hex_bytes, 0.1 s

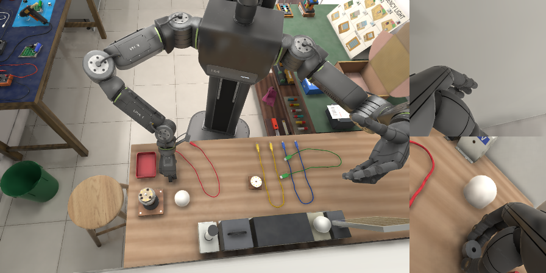R -79 884 308, 0 100 0, 7 0 -100, 22, tips 12 20 105, 21 54 106, 5 55 105, -8 36 49, -18 35 44. L 280 335 171, -99 -10 7, 10 -33 94, 81, tips 13 10 103, 18 -89 104, 3 -89 105, -11 -90 102, -24 -88 86. Base. Camera 898, 5 88 48, 100 -6 0

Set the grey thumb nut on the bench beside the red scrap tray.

7F780A76B800800800A727FF7E7800801827800800820800800800800800800800800800800800800800000800800800800800800800800800800800800800800800800800800
